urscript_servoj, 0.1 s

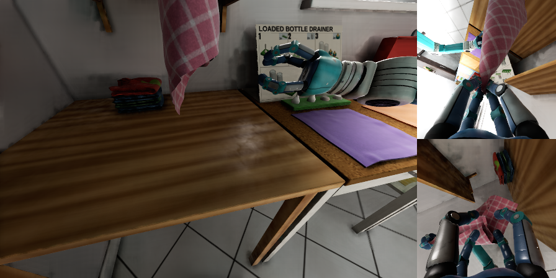R joints 19 66 -37 112 4 21 -56, 465 -209 934, 52 85 5, -78 50 -38, 40, tips 0 -27 123, 27 0 123, 0 27 123, -27 0 123. L joints 109 24 -34 62 100 -97 -31, 463 -52 1271, 5 -60 -80, 24 78 -57, 0, tips 0 4 126, 8 0 124, 0 -8 125, -6 0 128. Torso joints 392. Base. Head -11 37. Camera 162 -18 997, 78 -16 -61, -20 -98 0
servoj([0.3326, 1.1577, -0.6522, 1.9567, 0.0748, 0.3747, -0.9811]) # right
rq_move(174) # right
set_thumb([0.000, -0.027, 0.123]) # right
set_index([0.027, 0.000, 0.123]) # right
set_middle([0.000, 0.027, 0.123]) # right
set_ring([-0.027, 0.000, 0.123]) # right
servoj([1.9039, 0.4235, -0.5996, 1.0866, 1.7382, -1.6974, -0.5433]) # left
rq_move(255) # left
set_thumb([0.000, 0.004, 0.126]) # left
set_index([0.008, 0.000, 0.124]) # left
set_middle([0.000, -0.008, 0.125]) # left
set_ring([-0.006, 0.000, 0.128]) # left
set_torso([0.392])
set_base([0.000, 0.000, 0.0000])
set_head([-0.1998, 0.6489])

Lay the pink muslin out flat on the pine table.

servoj([0.3144, 1.0971, -0.6383, 1.9340, 0.1320, 0.4208, -0.9326]) # right
set_ring([-0.026, 0.000, 0.123]) # right
servoj([1.9074, 0.4344, -0.6006, 1.1067, 1.7299, -1.6853, -0.4255]) # left
rq_move(254) # left
set_thumb([0.000, -0.015, 0.114]) # left
set_index([-0.013, 0.000, 0.109]) # left
set_middle([0.000, 0.018, 0.108]) # left
set_ring([0.023, 0.000, 0.110]) # left
set_base([0.000, 0.000, -0.0001])
